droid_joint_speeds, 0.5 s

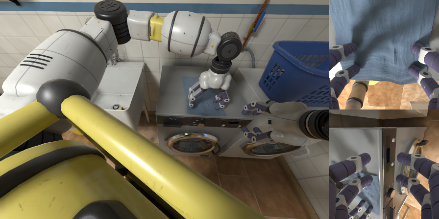R joints 99 50 -93 133 -113 68 58, 635 -163 919, 49 29 -82, -71 -42 -57, 59, tips 29 -43 235, 29 42 235, -29 42 235, -29 -42 235. L joints 104 23 -102 98 -78 82 12, 667 87 875, 0 0 -100, 50 -87 0, 125, tips 29 76 235, 29 -74 234, -29 -75 234, -29 74 234. Torso joints 536. Camera 134 42 1395, 52 34 -78, 55 -84 0

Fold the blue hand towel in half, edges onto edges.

[0.00, 0.00, 0.00, 0.00, 0.00, 0.00, 0.00, 0.70, 0.000, 0.000, 0.000, 0.000, 0.000, 0.000, 0.000, 0.000, 0.000, 0.000, 0.000, 0.000, 0.01, -0.02, 0.01, 0.07, 0.00, -0.01, 0.12, 0.32, 0.000, 0.000, 0.000, 0.000, -0.004, 0.000, 0.000, 0.000, 0.000, 0.000, 0.005, 0.000, 0.000]
